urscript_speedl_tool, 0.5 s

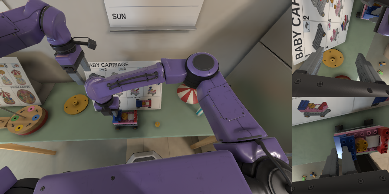R -164 493 226, 0 100 0, 100 0 2, 13. L -273 335 338, 0 100 0, 2 0 -100, 76. Base. Camera 616, 0 83 55, 100 0 0

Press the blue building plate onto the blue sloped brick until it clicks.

speedl(in_tool([0.000, 0.000, 0.018, 0.00, 0.00, 0.00]), a=5) # right
rq_move(220) # right
speedl(in_tool([0.000, 0.000, 0.000, 0.00, 0.00, 0.00]), a=5) # left
rq_move(50) # left
set_base([0.000, 0.000, 0.000])
